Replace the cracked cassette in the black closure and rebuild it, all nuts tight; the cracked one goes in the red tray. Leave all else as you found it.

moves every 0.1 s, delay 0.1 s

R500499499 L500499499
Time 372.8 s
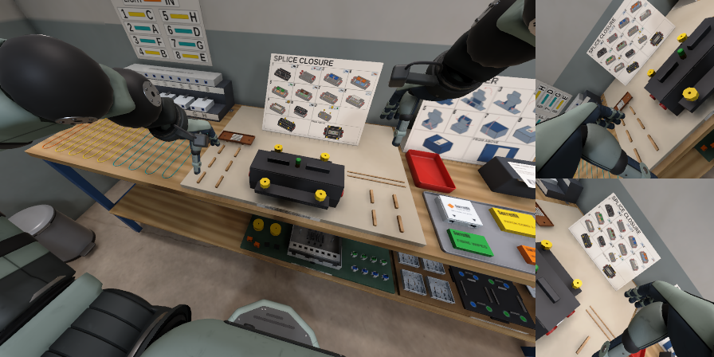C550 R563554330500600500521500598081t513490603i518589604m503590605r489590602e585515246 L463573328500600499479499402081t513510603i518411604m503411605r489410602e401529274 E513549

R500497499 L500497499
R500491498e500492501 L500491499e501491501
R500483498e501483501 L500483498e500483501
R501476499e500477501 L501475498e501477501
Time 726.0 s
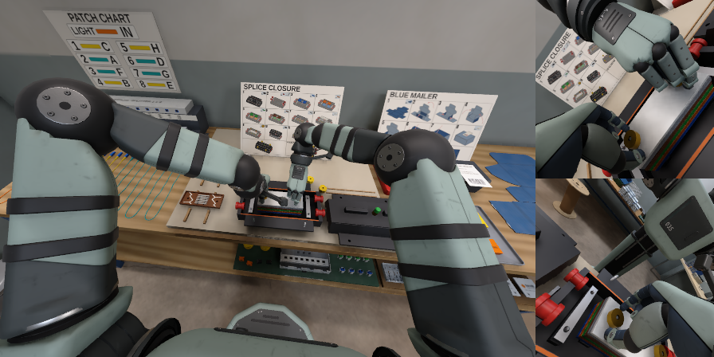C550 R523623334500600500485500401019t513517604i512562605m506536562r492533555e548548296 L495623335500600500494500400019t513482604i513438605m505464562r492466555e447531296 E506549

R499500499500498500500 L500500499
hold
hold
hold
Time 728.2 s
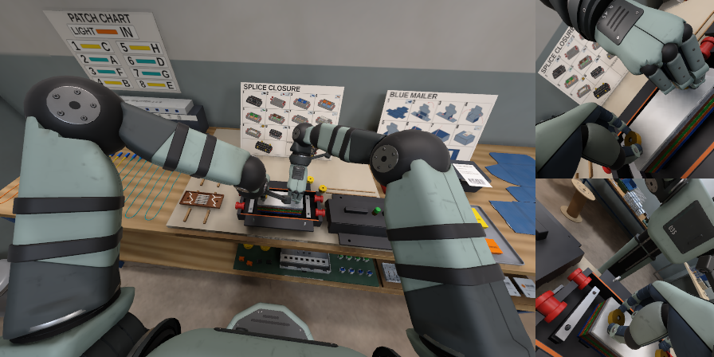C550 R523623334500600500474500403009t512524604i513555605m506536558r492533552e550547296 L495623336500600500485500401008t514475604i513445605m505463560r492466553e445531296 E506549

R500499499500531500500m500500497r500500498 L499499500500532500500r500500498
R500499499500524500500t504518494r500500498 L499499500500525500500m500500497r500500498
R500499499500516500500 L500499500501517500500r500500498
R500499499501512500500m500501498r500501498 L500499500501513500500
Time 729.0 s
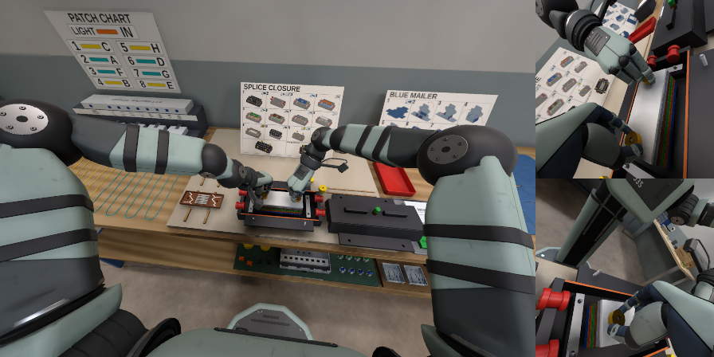C550 R523623334500600500427500432010t512524604i513555605m506537553r492534548e565544293 L495624336500600500434500425008t514475604i514445605m505463554r492466549e424537296 E506549

R500499499500511500500 L500499500500512500500
R500499499500511500500 L500499500500512500500
R501500499500511500500 L500499500500511500500r500499499
R500500499500511500500e513502497 L500499500500511500500
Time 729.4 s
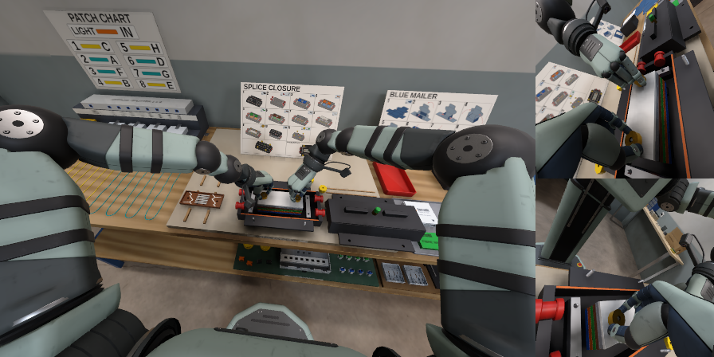C550 R523623334500600500416500446009t511524604i513555605m506537553r492535548e571543291 L495623336500600500420500440009t514475604i514445605m505462553r492465548e420539296 E506549

R500500499500514500500 L500499500500514500500
R501500499500522500500 L500499500500522501500
R501500499500529500500t505518494r500501499 L500499500500530501500e498509505
R501500499501533500500 L500499500500535500500
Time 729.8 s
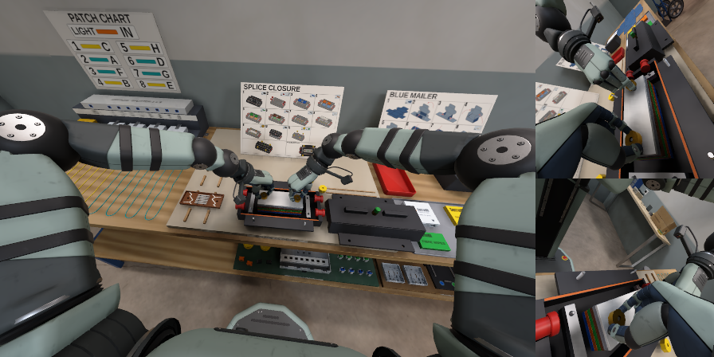C550 R523623334500600500405500468009t511524604i513555605m506537553r492535547e577543289 L495624336500600500408500461009t515475604i514445605m505462553r492464547e419541296 E506549

R501500499500534500500 L500499500500536500500
R501500499500534500500 L500499500501536500500
R501500498500534500500 L500499499500535500500
R500500498500535500500 L500499499500535501500
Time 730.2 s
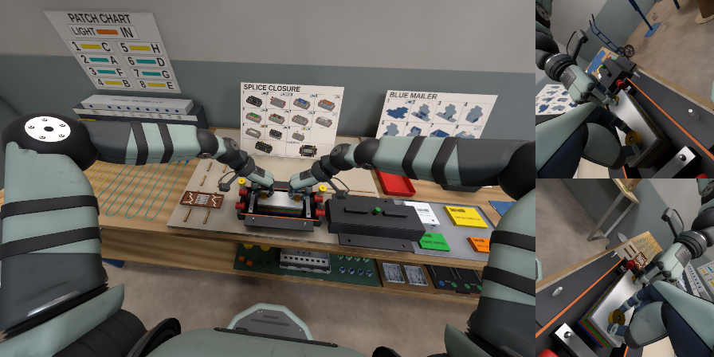C550 R523623334500600500402500522009t513524604i513555605m506537553r492536547e588541283 L495624336501600500401501517009t515475604i514445605m505462553r492464547e424544300 E506549

R500500498500535500500 L500500500500536501500
R501500498500534499500 L500500499500536501500
R500500498500534499500e496494498 L500499499500536500500
R500500499500534499500 L500499499500536501500
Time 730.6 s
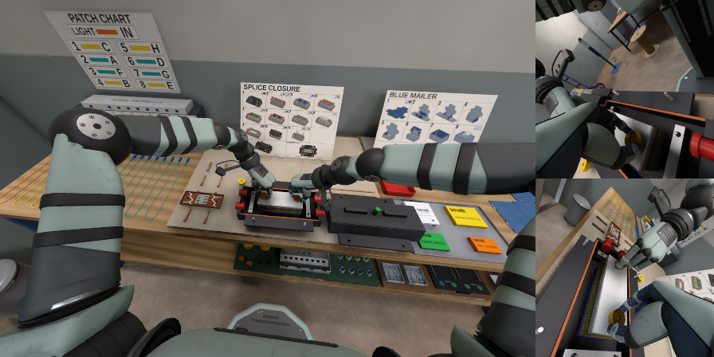C550 R523623334500600500425500566009t512525604i513555605m506537553r492536547e589538280 L495624336501600500423501563009t514475604i514445605m505462553r492464547e437544303 E506549

R500499499501532500500 L501500499500533501500
R500499498501524500500 L501500499500525501500
R500499498500516500500 L500499499500517500500
R500499499500512500500 L500499499500513500500
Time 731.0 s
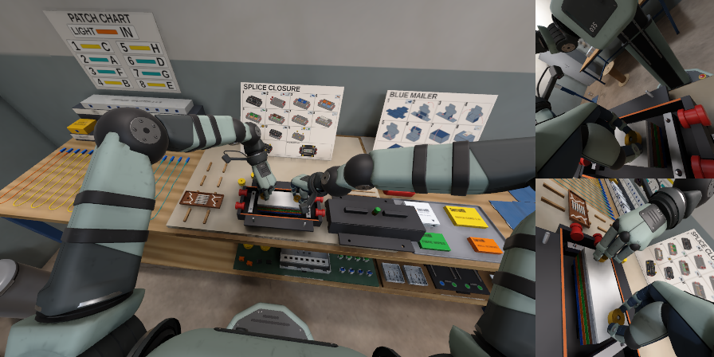C550 R523623333500600500451499587009t512525604i513555605m506537553r492536547e585535280 L495623336501600500449500586009t514475604i514445605m505462553r492464547e448544304 E506549

R500499499500511500500 L500500498501511501500
R500499499500511499500 L501500498501511501500
R500499498500513499500 L500499499500514501500
R500499498500522500500 L500500499500523500500
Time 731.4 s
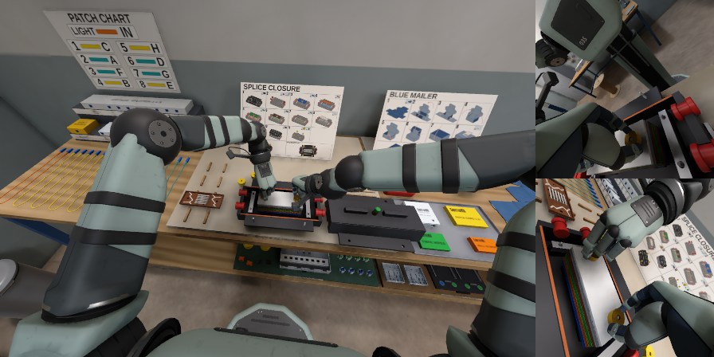C550 R523623333500600500466500594009t512525604i513555605m506537553r492536547e580532281 L495623336500600500465500594009t514475604i514445605m505462553r492464547e453544304 E506549

R500499498500529500500 L500500498500529500500
R500499498500528500500 L500500498500529500500
R499499499500523500500 L500500498501524501500
R500499499500514500500 L501500498501513501500
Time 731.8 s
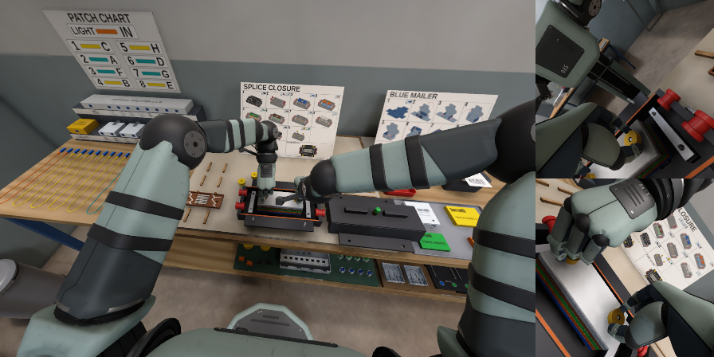C550 R523623333500600500502500600009t512525604i513555605m506537553r492536547e568529282 L495623336501600500503500600009t514475604i514445605m505462553r492464547e463546303 E506549

L501499498500504500500
Rt506518494
L500500499
hold
Rt505513497i502487496 Lt500487496i501514496
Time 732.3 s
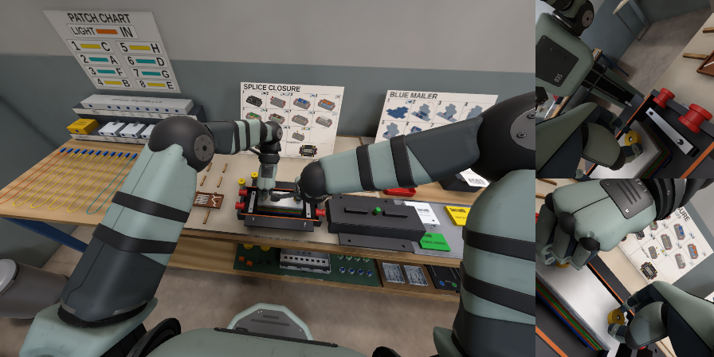C550 R523623333500600500510500599009t512525604i513555605m506537553r492536547e563529283 L495623336500600500510500600009t514475604i514445605m505462553r492464547e467546303 E506549

Rt501504499i500496499 Lt500496499i500504499
Rt500499500i500501500 Lt500501500i500499500
hold
Rt500499500 Lt500501500
Ri500501500 Li500499500
Rt500497500i500503500 Lt500503500i501497500
Rt501495500i500505500m500499503r500499503 Lt500504500i501496500
Rm500500505r500499504 Lt500504500i500497500m500500501r500500501
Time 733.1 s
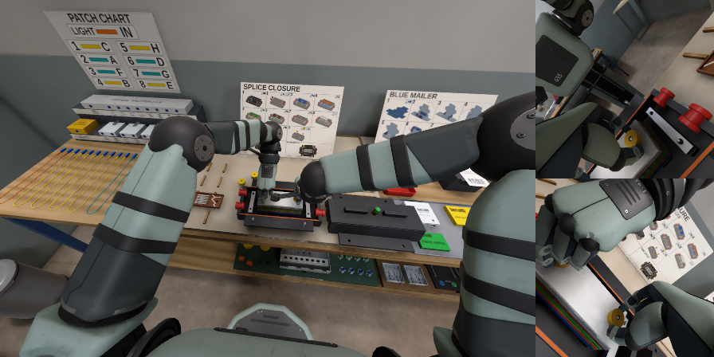C550 R523623333500600500510500599016t511520604i513559606m506537553r492536547e563529283 L495623336500600500510500600015t514479604i514440605m505462553r492464547e467547303 E506549

Ri499502500m500500505r500499504 Lt499503500i499499500m500501505r500501504
R499499499500499500500m499500505r500499505 Lt499502500m500500505r500501504
R499499499500498500500m499500505r500499504 L499499498500498500500i499500500m500500505r500501505
R500499499500494500500r500499504 L499499498500493500500m500500505r500501504
